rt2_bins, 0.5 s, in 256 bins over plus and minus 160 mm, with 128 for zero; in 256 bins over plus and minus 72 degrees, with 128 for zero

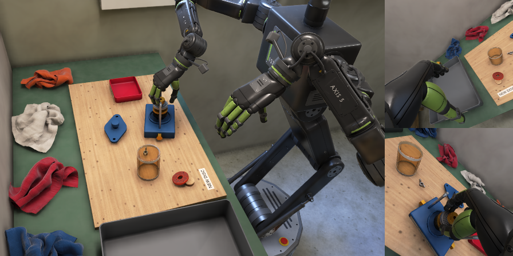R 460 -101 135, 0 1 -100, 99 14 0, 34, tips 15 23 125, 24 70 125, 6 74 126, -10 40 66, -22 39 59. L 402 303 372, 0 0 -100, -100 0 0, 96, tips 15 12 123, 21 -106 124, 4 -106 125, -13 -107 122, -28 -104 102. Base. Camera 778 849 926, -31 -67 -67, -94 34 9

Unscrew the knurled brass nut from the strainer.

0 144 105 128 128 128 128 171 128 128 128 128 129 128 128 127 127 128 128 128 128 128 128 127 128 128 128 128 128 0 128 128 128 128 128 128 128 128 128 128 128 128 128 128 128 128 128 128
